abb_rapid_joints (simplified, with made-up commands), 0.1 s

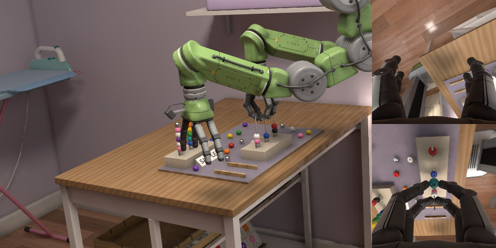R joints -32 -19 77 51 126 141 -18, 428 17 135, -1 0 -100, -100 8 1, 15, tips 19 -15 147, 18 16 146, -18 8 143, -18 -8 143. L joints 36 -17 73 58 116 153 -133, 409 435 157, 0 -1 -100, 84 -54 0, 126, tips 18 74 147, 18 -74 147, -18 -74 147, -18 74 147. Torso joints 693. Base. Camera -432 1773 676, 53 -80 -27, -85 -52 -11
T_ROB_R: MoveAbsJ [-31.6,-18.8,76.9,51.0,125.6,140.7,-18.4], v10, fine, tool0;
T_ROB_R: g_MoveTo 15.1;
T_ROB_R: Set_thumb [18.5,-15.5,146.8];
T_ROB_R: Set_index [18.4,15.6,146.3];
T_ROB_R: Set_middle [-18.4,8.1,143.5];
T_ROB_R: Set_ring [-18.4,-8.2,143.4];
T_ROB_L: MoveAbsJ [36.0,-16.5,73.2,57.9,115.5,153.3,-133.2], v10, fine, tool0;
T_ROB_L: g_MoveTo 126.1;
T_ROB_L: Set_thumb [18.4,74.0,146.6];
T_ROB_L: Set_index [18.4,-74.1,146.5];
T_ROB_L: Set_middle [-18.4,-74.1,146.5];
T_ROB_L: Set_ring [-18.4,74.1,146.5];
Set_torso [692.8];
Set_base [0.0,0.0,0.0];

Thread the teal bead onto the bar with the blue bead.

T_ROB_R: MoveAbsJ [-31.6,-17.6,69.9,53.8,129.9,134.7,-14.1], v300, fine, tool0;
T_ROB_R: g_MoveTo 0.3;
T_ROB_R: Set_thumb [18.5,-9.1,144.6];
T_ROB_R: Set_index [18.4,7.7,143.7];
T_ROB_R: Set_middle [-18.4,8.0,143.5];
T_ROB_R: Set_ring [-18.4,-9.0,143.4];
